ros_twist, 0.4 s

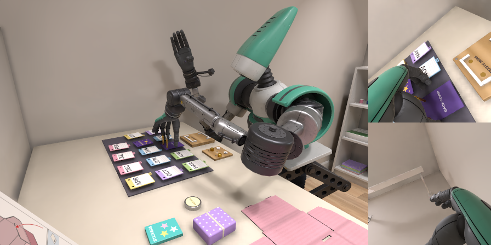R 450 -113 394, 27 88 39, 20 -45 87, 96, tips 15 -12 123, 21 106 124, 4 106 125, -13 107 122, -28 104 102. L 525 26 36, 0 -1 -100, -36 93 -1, 69, tips 15 -5 125, 21 -89 125, 4 -89 125, -15 -127 113, -33 -113 96. Base. Camera 578 820 362, -13 -94 -31, -99 14 -1

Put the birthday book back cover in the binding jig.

right_twist: {linear: {x: 0.000, y: 0.000, z: 0.000}, angular: {x: 0.00, y: 0.00, z: 0.00}}
right_gripper: {position: 0.096}
right_thumb: {thumb_x: 0.000, thumb_y: 0.000, thumb_z: 0.000}
right_index: {index_x: 0.000, index_y: 0.000, index_z: 0.000}
right_middle: {middle_x: 0.000, middle_y: 0.000, middle_z: 0.000}
right_ring: {ring_x: 0.000, ring_y: 0.000, ring_z: 0.000}
right_little: {little_x: 0.000, little_y: 0.000, little_z: 0.000}
left_twist: {linear: {x: -0.007, y: -0.001, z: -0.044}, angular: {x: -0.02, y: 0.00, z: 0.00}}
left_gripper: {position: 0.071}
left_thumb: {thumb_x: 0.000, thumb_y: 0.005, thumb_z: 0.000}
left_index: {index_x: 0.000, index_y: 0.000, index_z: 0.000}
left_middle: {middle_x: 0.000, middle_y: 0.000, middle_z: 0.000}
left_ring: {ring_x: 0.000, ring_y: 0.000, ring_z: 0.000}
left_little: {little_x: 0.002, little_y: 0.003, little_z: 0.002}
cmd_vel: {linear: {x: 0.000, y: 0.000}, angular: {z: 0.000}}
